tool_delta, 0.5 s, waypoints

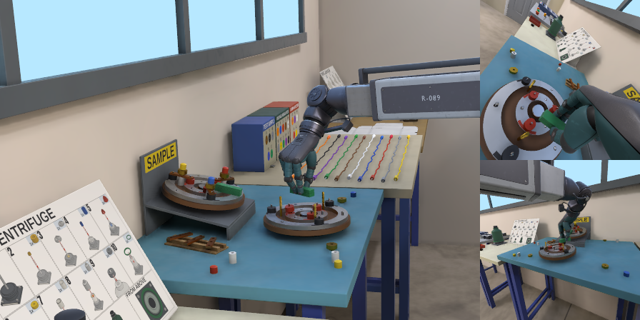R 135 425 1631, 0 100 1, -73 1 -68, 13, tips 15 32 121, 24 60 122, 7 60 122, -8 29 64, -17 31 56. Base. Camera 1369, -1 21 98, 100 4 0

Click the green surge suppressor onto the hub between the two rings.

R586497513499501443487t502516494i498493498m499491496r499500498l501500501 B500501500
